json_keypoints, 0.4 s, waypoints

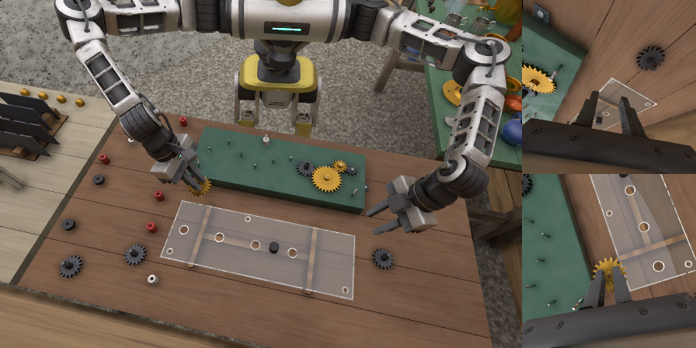R 471 -207 939, 12 41 -91, 96 -28 0, 14. L 557 226 945, 8 -42 -91, 98 20 -1, 34. Base. Camera 809 -50 1559, -51 0 -86, -4 100 2
{"right": {"points": [457.4, -255.7, 1047.8, 454.9, -202.0, 939.2, 488.0, -211.6, 939.2]}, "left": {"points": [548.3, 276.1, 1053.5, 583.9, 231.7, 944.4, 530.8, 220.8, 945.0]}, "base": [0.0, 0.0, 0.000]}

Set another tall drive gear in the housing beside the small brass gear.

{"right": {"points": [414.2, -145.5, 1055.7, 407.6, -93.3, 947.4, 427.8, -94.9, 947.3]}, "left": {"points": [597.3, 319.7, 1018.4, 639.5, 281.3, 909.4, 588.5, 262.8, 909.7]}, "base": [-0.2, 0.0, 0.000]}
